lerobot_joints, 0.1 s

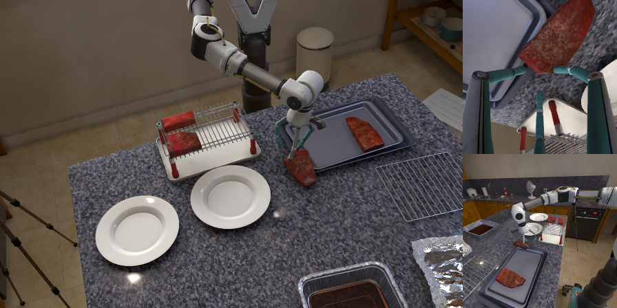R joints 90 8 -105 57 -86 87 -57, 604 4 52, -5 -17 -98, 27 -95 15, 64, tips 0 -39 199, 33 19 199, -33 19 199. Torso joints 449. Base. Camera 1710 -300 1258, -68 6 -73, 16 98 -7
{"j1.pos": 90.4, "j2.pos": 8.1, "j3.pos": -104.7, "j4.pos": 57.0, "j5.pos": -86.4, "j6.pos": 87.0, "j7.pos": -56.9, "grip.pos": 37, "thumb_x.pos": 0.0, "thumb_y.pos": -38.5, "thumb_z.pos": 199.4, "index_x.pos": 33.3, "index_y.pos": 19.3, "index_z.pos": 199.5, "middle_x.pos": -33.4, "middle_y.pos": 19.2, "middle_z.pos": 199.2, "t1.pos": 448.5, "forward.pos": 0.0, "left.pos": 0.0, "turn_left.pos": 0.0}

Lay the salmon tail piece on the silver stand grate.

{"j1.pos": 88.9, "j2.pos": 7.2, "j3.pos": -104.2, "j4.pos": 52.6, "j5.pos": -84.6, "j6.pos": 88.2, "j7.pos": -61.5, "grip.pos": 37, "thumb_x.pos": 0.0, "thumb_y.pos": -38.4, "thumb_z.pos": 199.4, "index_x.pos": 33.6, "index_y.pos": 19.3, "index_z.pos": 199.6, "middle_x.pos": -33.8, "middle_y.pos": 19.3, "middle_z.pos": 199.2, "t1.pos": 448.5, "forward.pos": 0.2, "left.pos": -0.1, "turn_left.pos": 0.0}
